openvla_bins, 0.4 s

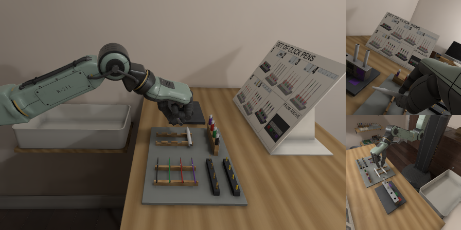R 17 12 725, 15 75 65, 98 -21 2, 0, tips 19 43 149, 22 68 151, 8 52 82, -13 49 73. Camera 1225, 3 -90 -43

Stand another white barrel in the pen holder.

123 103 155 89 115 88 0 128 128 128 128 128 128 128 128 128 128 128 128
